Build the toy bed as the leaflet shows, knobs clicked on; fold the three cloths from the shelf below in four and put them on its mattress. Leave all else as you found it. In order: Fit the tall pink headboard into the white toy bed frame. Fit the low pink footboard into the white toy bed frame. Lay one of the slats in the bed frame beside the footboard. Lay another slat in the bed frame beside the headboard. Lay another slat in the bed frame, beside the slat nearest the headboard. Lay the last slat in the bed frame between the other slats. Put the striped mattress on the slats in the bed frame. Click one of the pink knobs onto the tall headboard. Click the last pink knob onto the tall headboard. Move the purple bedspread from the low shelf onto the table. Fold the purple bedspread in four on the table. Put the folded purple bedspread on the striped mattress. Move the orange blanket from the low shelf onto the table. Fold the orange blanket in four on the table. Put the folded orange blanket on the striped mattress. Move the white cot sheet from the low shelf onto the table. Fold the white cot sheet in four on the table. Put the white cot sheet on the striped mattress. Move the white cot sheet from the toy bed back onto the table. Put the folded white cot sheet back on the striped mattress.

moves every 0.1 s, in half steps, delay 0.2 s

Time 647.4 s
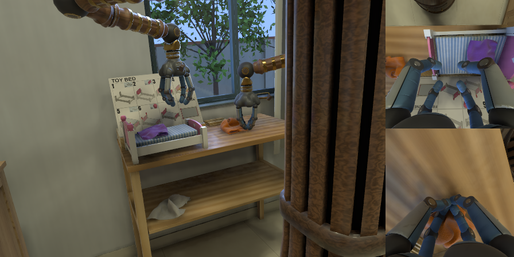C515 R561588577500600500415500447000t500493677i513499680m500512678r485499679e657495541 L476542537499600500458500409061t500540679i540500679m500460679r460500679e415449457

R501476498
R501474498
R499474497
R498478499
R498482499
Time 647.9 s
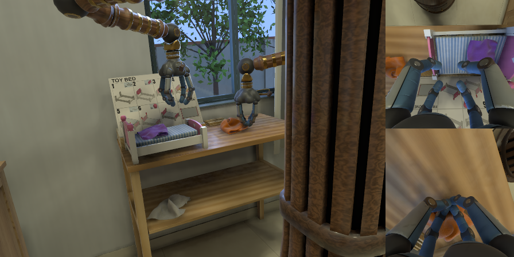C515 R562583577500600500415500447000t500494676i512499680m499512678r488500678e658493541 L477542537499600500458500409061t500540679i540500679m500460679r460500679e415448457

R499486497
R501490498
hold
hold
hold
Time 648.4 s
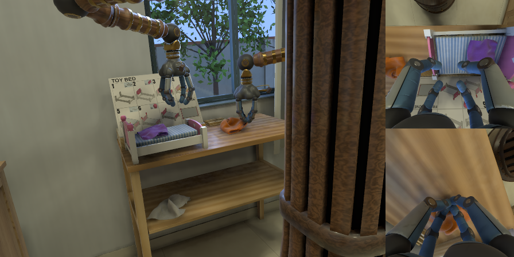C515 R562579576500600500415500447000t500494676i512499680m499512678r488500678e659491542 L476542537499600500458500409061t500540679i540500679m500460679r460500679e415449457

hold
hold
hold
hold
hold
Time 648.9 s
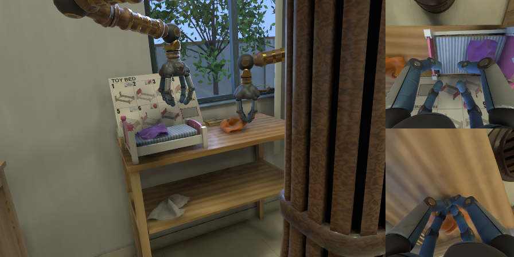C515 R562579577500600500415500447000t500494676i512499680m499512678r488500678e659491542 L477542537499600500458500409061t500540679i540500679m500460679r460500679e415449457

hold
hold
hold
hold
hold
